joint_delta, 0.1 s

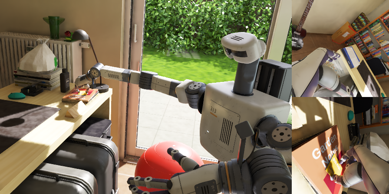R joints 65 80 -57 34 66 -44 -30, 403 -937 49, -23 -52 -82, 92 -39 -1, 20, tips 15 22 125, 15 70 126, 7 44 67, -10 42 59, -22 40 54. L joints 48 37 8 107 73 -85 84, 578 261 307, 25 -95 -18, -93 -29 25, 96, tips 15 12 123, 21 -106 124, 4 -106 125, -13 -107 122, -28 -104 102. Torso joints 512. Base. Camera 836 668 643, -46 -82 -35, -88 47 7

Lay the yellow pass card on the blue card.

R502500501500498498499502t500497499i500505499m500500504r500498504l501499503 B500500500
